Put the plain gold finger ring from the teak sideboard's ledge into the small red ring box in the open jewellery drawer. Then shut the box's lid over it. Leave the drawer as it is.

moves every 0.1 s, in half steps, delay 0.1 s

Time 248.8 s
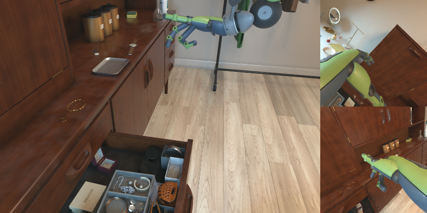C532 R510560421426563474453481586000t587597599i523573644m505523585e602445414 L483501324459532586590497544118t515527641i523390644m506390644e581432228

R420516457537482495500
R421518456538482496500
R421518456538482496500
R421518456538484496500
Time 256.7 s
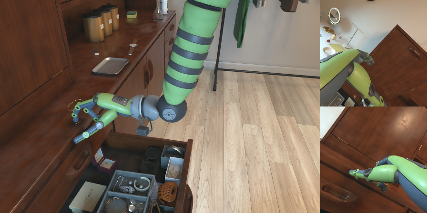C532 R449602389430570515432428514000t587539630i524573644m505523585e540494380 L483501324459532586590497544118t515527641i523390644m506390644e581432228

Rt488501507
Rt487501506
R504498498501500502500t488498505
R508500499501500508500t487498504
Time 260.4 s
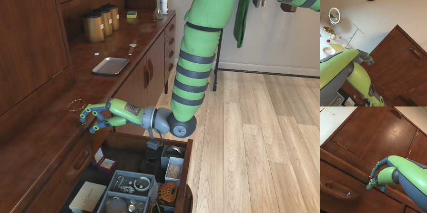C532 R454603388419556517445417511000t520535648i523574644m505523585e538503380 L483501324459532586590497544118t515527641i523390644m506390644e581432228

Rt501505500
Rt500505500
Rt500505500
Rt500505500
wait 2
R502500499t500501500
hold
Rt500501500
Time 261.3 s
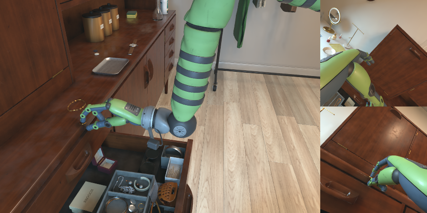C532 R454603388419556517445417511000t521546648i523574644m505523585e538503380 L483501324459532586590497544118t515527641i523390644m506390644e581432228

hold
hold
Rt500501500
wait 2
R503498501501500502500
R504498500502500504500
R504500500501500506500
R504500500501500506500
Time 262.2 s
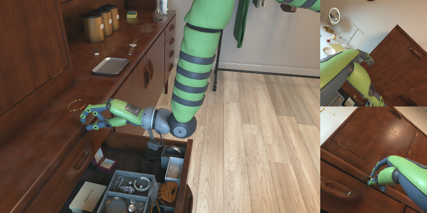C532 R454604388419556517446417511000t521548647i523574644m505523585e537504380 L483501324459532586590497544118t515527641i523390644m506390644e581432228

hold
R504496498502500504500
R504492498
R505490498
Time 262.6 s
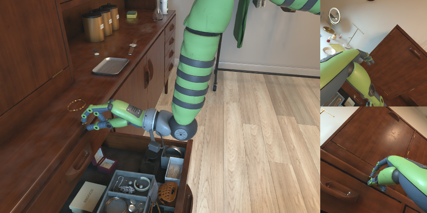C532 R454604388417553518448415511000t521548647i523574644m505523585e537505380 L483501324459532586590497544118t515527641i523390644m506390644e581432228

R504486500
R506484499499500498500
R504486500
hold
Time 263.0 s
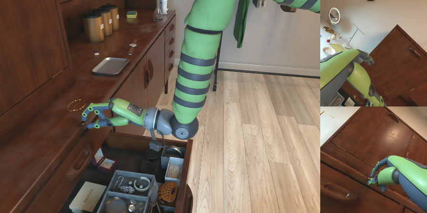C532 R455602388417553518448415511000t521548647i523574644m505523585e537504380 L483501324459532586590497544118t515527641i523390644m506390644e581432228

hold
hold
hold
Rt501500500
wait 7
Rt500497501
hold
hold
hold
hold
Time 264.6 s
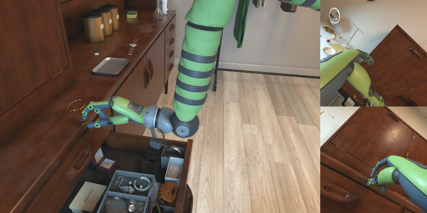C532 R455601388417553518448415511000t522545648i523574644m505523585e538502380 L483501324459532586590497544118t515527641i523390644m506390644e581432228

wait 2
Rt498487500
hold
Rt499489500
Rt499493499
Rt499494499
hold
Rt500499499
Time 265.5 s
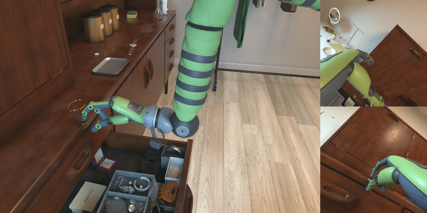C532 R455601388417553518448415511007t520527647i523574644m505523585e538502380 L483501324459532586590497544118t515527641i523390644m506390644e581432228

Rt500500499
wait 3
R496498502499500498500
R493500503498500496500
R491502504499500494500
R495504502
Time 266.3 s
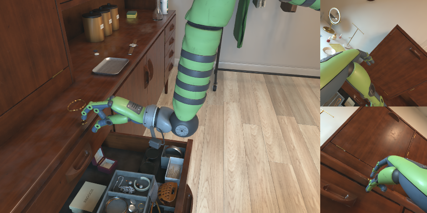C532 R454601388418554517447416511006t520528647i523574644m505523585e538502380 L483501324459532586590497544118t515527641i523390644m506390644e581432228

R498506501
R500508500
R503506501
R504502500
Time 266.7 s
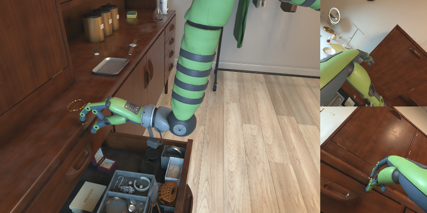C532 R453603389419556517445417511006t520528647i523574644m505523585e538503380 L483501324459532586590497544118t515527641i523390644m506390644e581432228

hold
hold
R502498499
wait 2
Rt502505500
hold
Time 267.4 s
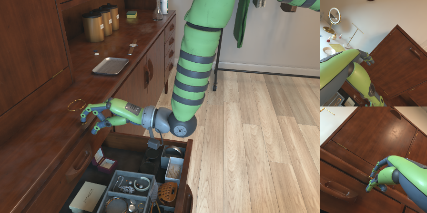C532 R454603389419556517445417511006t520528647i523574644m505523585e538503380 L483501324459532586590497544118t515527641i523390644m506390644e581432228

Rt502505500
Rt501505500
Rt501505500
Rt501505500
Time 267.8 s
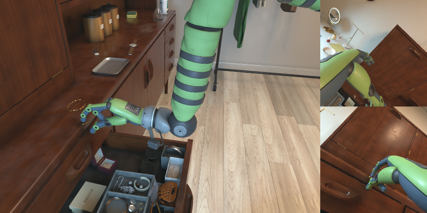C532 R454603389419556517445417511000t522533647i523574644m505523585e538503380 L483501324459532586590497544118t515527641i523390644m506390644e581432228

Rt501505500
Rt500505500
Rt500505500
Rt500505500
Rt501505500
Rt501505499
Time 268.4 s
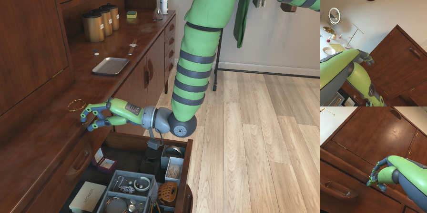C532 R454603389419556517445417511000t523544647i523574644m505523585e538503380 L483501324459532586590497544118t515527641i523390644m506390644e581432228

Rt501505499
Rt501505499
Rt501505499
Rt501505499
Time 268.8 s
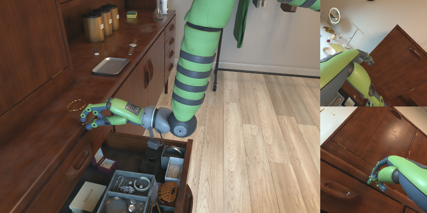C532 R454603389419556517445417511000t524550646i523574644m505523585e538503380 L483501324459532586590497544118t515527641i523390644m506390644e581432228

Rt500505499
Rt500504499
Rt500504499
Rt501503499
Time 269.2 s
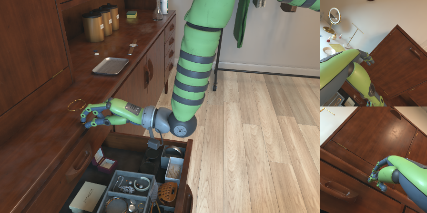C532 R454603389419556517445417511000t525555644i523574644m505523585e538503380 L483501324459532586590497544118t515527641i523390644m506390644e581432228

Rt501503499
Rt500503499
Rt500503499
R504498498t500503499i501499500
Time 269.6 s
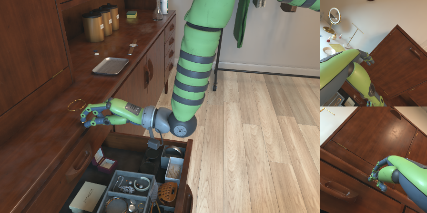C532 R454603389419556517445417511000t525559643i523574644m505523585e538503380 L483501324459532586590497544118t515527641i523390644m506390644e581432228

R504498500499500503500t500503499
Rt500503499
R503500501500500504500t500503499
R504500498502500505500
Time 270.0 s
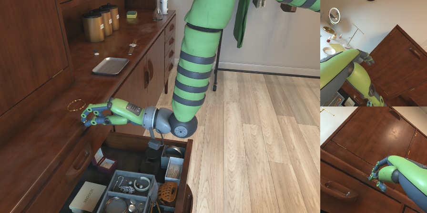C532 R454603389418555517446417511000t525561643i524574644m505523585e538503380 L483501324459532586590497544118t515527641i523390644m506390644e581432228

Rt500501500
hold
Ri499499500
Rt500502500
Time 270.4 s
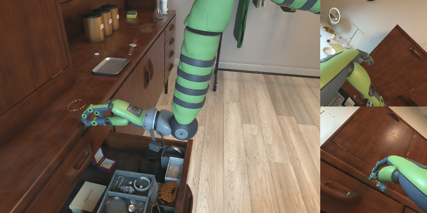C532 R454603388417553518448415511000t525561643i524574644m505523585e537505380 L483501324459532586590497544118t515527641i523390644m506390644e581432228

hold
R504494500499500503500t500501500
R504490500
R506484499
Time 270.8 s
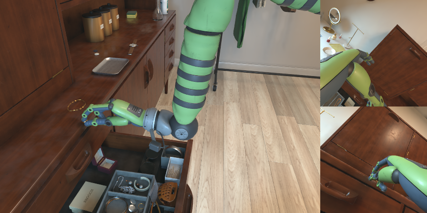C532 R455603388417553518448415511000t525562643i523574644m505523585e537505380 L483501324459532586590497544118t515527641i523390644m506390644e581432228

R506482499500500500500
hold
R502492499
hold
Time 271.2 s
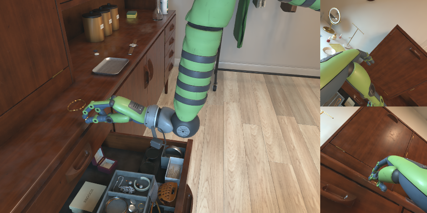C532 R455601388417553518449415511000t525562643i523574644m505523585e538503380 L483501324459532586590497544118t515527641i523390644m506390644e581432228

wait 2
R504498500497502499500
R508496499493504499500
R516494497488508497500
R522494495483512497500
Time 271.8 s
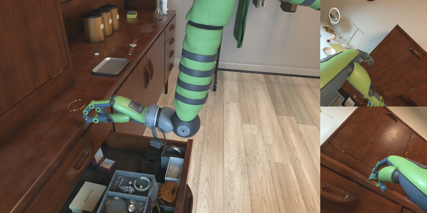C532 R456600388417554518448416514000t525562643i523574644m505523585e538502381 L483501324459532586590497544118t515527641i523390644m506390644e581432228

R528494494478516495500
R531498495473520492500
R531502495470522491500
R529510496468524492500
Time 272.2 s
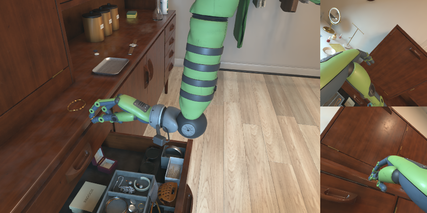C532 R461600387421559518447421531000t525562643i523574644m505523585e539498383 L483501324459532586590497544118t515527641i523390644m506390644e581432228

R527520497466524493500
R522528501466524493500
R519532504466524493500
R517536503468524492500
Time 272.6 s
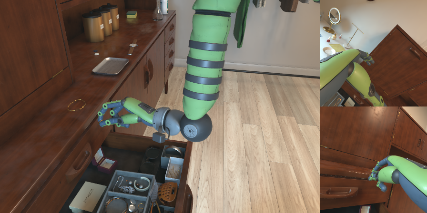C532 R465605387427566516450432554000t525562643i523574644m505523585e540497386 L483501324459532586590497544118t515527641i523390644m506390644e581432228

R517540503467524490500
R517542503467524490500
R515542504465524491500
R515542504466524493500
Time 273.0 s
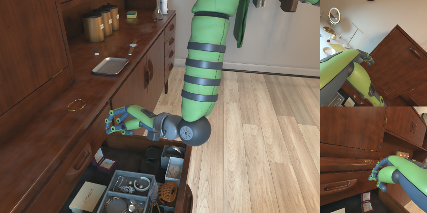C532 R468613388433573512457447573000t525562643i523574644m505523585e541500390 L483501324459532586590497544118t515527641i523390644m506390644e581432228

R515540504466522493500
R517540503468522492500
R515538504468524492500
R513538505467524490500
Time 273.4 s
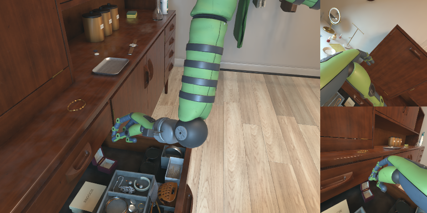C532 R471620388437578506466466588000t525562643i523574644m505523585e542503395 L483501324459532586590497544118t515527641i523390644m506390644e581432228

R508532508465524491500
R501526508466522493500
R497518508468522492500
R493514505468522492500
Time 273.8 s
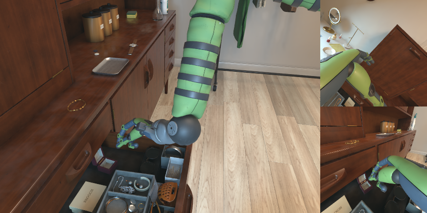C532 R472627389441581498479487597000t525562643i523574644m505523585e543505401 L483501324459532586590497544118t515527641i523390644m506390644e581432228

R492510508473520492500
R492506506478516495500
R493504505483512497500
R495500502488508499500
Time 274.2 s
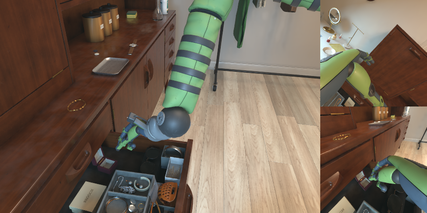C532 R471629390444583492490503599000t525562643i523574644m505523585e545506405 L483501324459532586590497544118t515527641i523390644m506390644e581432228

hold
hold
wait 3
R498506501
R492514501
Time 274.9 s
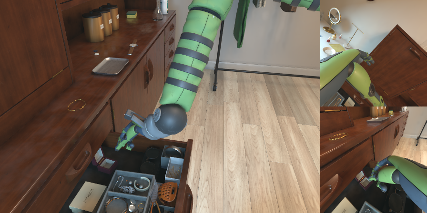C532 R470629390444583490493507599000t525562643i523574644m505523585e545506406 L483501324459532586590497544118t515527641i523390644m506390644e581432228

R482528504
R473538508
R469544509
R469544509
